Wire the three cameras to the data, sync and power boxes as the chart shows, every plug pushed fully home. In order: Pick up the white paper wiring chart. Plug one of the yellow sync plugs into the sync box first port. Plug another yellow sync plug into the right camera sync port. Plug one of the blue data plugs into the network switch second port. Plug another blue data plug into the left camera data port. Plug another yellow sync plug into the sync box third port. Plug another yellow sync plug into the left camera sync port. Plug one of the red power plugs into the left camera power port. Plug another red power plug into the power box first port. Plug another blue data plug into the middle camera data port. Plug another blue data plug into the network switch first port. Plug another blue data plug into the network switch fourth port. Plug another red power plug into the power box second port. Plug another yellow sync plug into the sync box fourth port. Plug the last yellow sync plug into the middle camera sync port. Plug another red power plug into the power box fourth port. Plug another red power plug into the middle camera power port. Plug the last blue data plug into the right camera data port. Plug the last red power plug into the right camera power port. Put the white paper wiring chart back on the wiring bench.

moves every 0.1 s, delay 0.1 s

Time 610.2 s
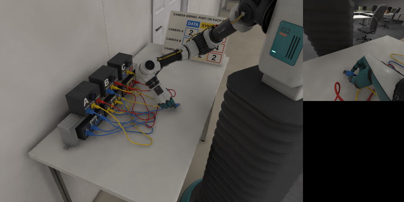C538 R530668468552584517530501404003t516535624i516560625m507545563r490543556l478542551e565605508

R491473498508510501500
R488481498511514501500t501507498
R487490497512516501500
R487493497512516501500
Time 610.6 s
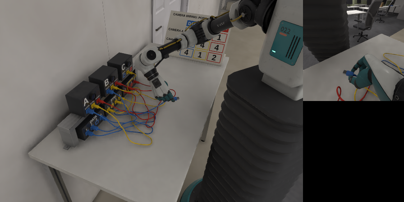C538 R526661467554582519516512402003t515535623i516560625m507545563r490543556l478542550e562595514

R487495497512516501500
R488496497511517501500
R488497496511517502500
R489497496510517502500
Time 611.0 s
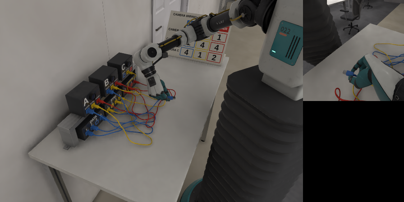C538 R521659467557580519493528404003t516534623i516560625m507545563r490543556l478542550e561593515

R489497496510518502500
R490497496509518501500
R490497496509518501500
R490497495509518501500
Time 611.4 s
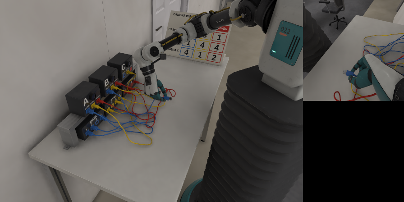C538 R517659465560578515470540413003t516534623i516560625m507545563r490543556l478542550e561590516

R491498495508519501500
R491498495507519502500
R492498495507519502500
R492497495507519501500
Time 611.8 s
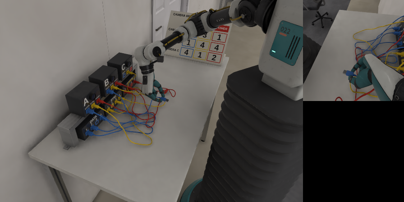C538 R513658464562578508449548428003t516534623i516560625m507545563r490543556l478542550e561587518

R493498494507519501500
R493497494506519501500
R493497494506519502500
R494497495505519502500
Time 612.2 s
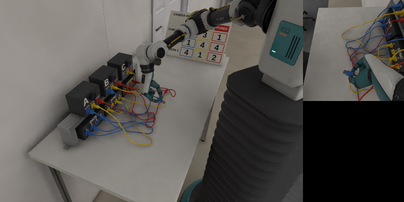C538 R510658461562579498432552449003t516534623i516560625m507545563r490543556l478542550e561586519

R494498494505519502500
R494498494504518502500
R494499494503517502500
R495499495503515503500
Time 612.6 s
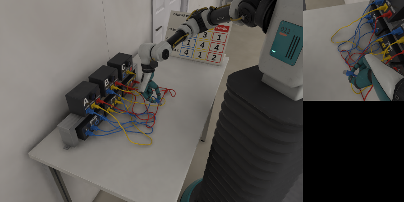C538 R507657459558581488420553471003t516534623i516560625m507545563r490543556l478542550e563586519

R496498495502511503500
hold
R499499498500502500500
hold
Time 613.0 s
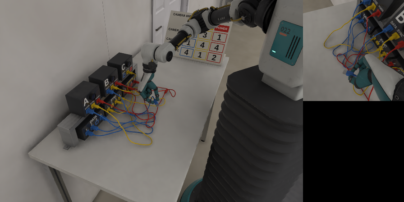C538 R506657458554583483416551482003t516534623i516560625m507545563r490543556l478542550e563586520

hold
hold
B503504495
B509513481
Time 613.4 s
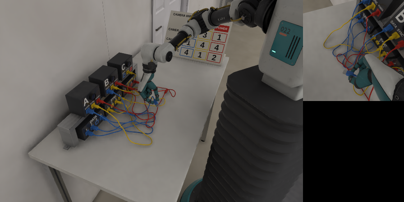C538 R506657458554582482416551483003t516534623i516560625m507545563r490543556l478542550e564587519

B517524463
B525534448
B531541439
B533544435
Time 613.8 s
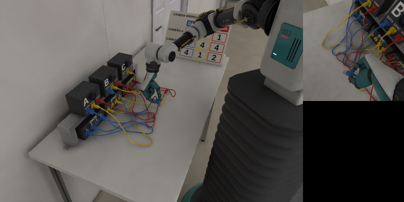C538 R510657456551582475414551494003t516534623i516560625m507545563r490543556l478542550e576587509

B530543436
R507499505 B525538445
B517526461
B509513479
